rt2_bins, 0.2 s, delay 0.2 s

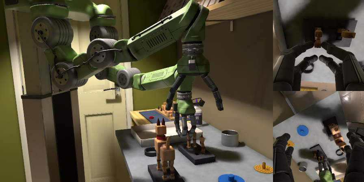R 598 -232 271, 0 0 -100, -99 -14 0, 126, tips 18 -74 147, 18 74 147, -18 74 147, -18 -74 147. L 520 30 88, -1 2 -100, 59 -81 -2, 16, tips 18 13 146, 18 -18 146, -18 -9 146, -18 9 146. Base. Camera 710 -972 436, -36 92 -16, 93 36 -5

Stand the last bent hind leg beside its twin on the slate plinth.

0 128 128 128 128 128 128 0 128 128 128 128 128 128 128 128 128 128 128 128 121 153 146 128 128 148 140 128 133 128 128 125 128 128 123 128 128 133 128 128 128 128
